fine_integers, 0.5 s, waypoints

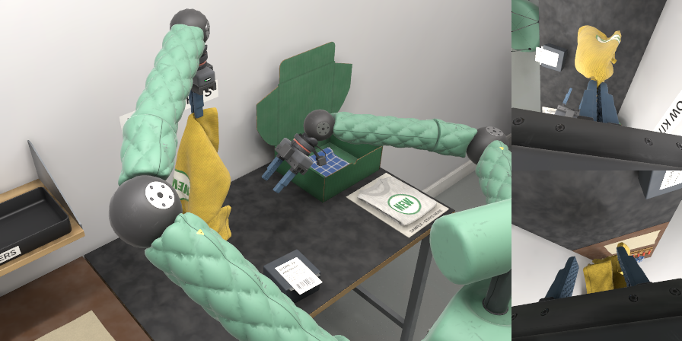R 782 -95 236, 14 71 -69, -98 19 0, 57. L 825 107 526, -1 0 -100, 100 1 -1, 3. Base. Camera -199 735 1223, 63 -50 -59, -63 -78 -2
78231,-9518,23558,-15531,18816,6538,5724,82508,10743,52565,-22054,-22292,26,342,0,0,0

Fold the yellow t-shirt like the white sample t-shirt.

77630,-4750,22346,-15024,17443,7846,5724,82543,10750,52560,-22046,-22299,18,0,2,-4,1
